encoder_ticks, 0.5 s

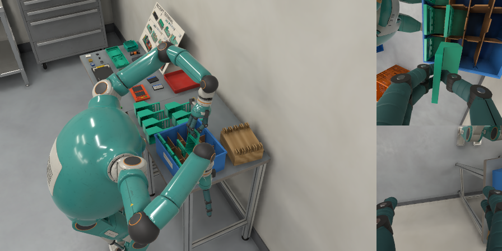R joints 106 124 -55 129 124 -100 -53, 299 -381 1042, -1 0 -100, 0 100 0, 126, tips 0 -75 146, 12 74 147, -12 74 147. L joints 140 38 -85 87 136 -85 -91, 389 -72 1044, -29 -14 -95, 93 18 -31, 0, tips 0 8 145, 12 -4 146, -12 -5 146. Torso joints 395. Base. Camera -25 -1134 2201, 24 67 -70, 94 -34 0
3251,3463,1426,3521,3456,908,1445,126,0,-75,146,12,74,147,-12,74,147,3641,2484,1079,3040,3595,1081,1009,0,0,8,145,12,-4,146,-12,-5,146,395,0,0,2048

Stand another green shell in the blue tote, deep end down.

3251,3463,1427,3521,3456,908,1445,126,0,-75,146,12,74,147,-12,74,147,3628,2488,1076,3071,3570,1112,1020,0,0,4,143,12,-1,144,-12,-2,145,395,0,0,2048
